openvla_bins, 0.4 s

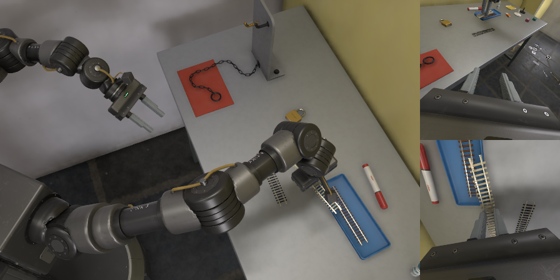R 281 110 1193, 19 35 92, -80 59 -6, 18. L -158 -54 1244, 76 61 23, -51 78 -37, 46. Camera 1185, -6 -46 -89

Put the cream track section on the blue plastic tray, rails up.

191 154 113 135 147 145 0 128 128 128 128 128 128 108
